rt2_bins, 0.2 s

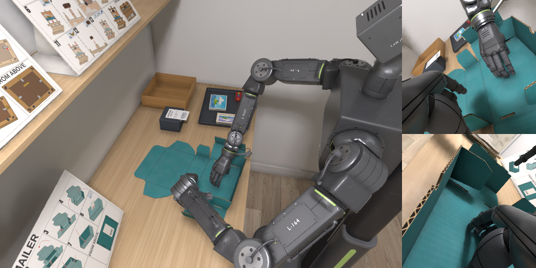R 425 -13 813, 1 1 -100, 24 97 1, 74, tips 13 -5 105, 18 81 105, 4 82 104, -11 83 102, -23 82 89. L 492 155 914, 2 -8 -100, -30 95 -9, 61, tips 13 11 103, 13 -89 104, 5 -37 63, -8 -34 56, -18 -33 50. Base. Camera 252 688 1763, 27 -68 -69, -93 -38 1

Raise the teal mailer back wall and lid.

0 128 128 128 128 128 128 27 128 128 128 128 128 128 128 128 128 128 128 128 128 128 128 141 124 129 132 130 122 84 128 126 128 128 130 128 128 128 128 128 128 128 128 128 128 128 128 128
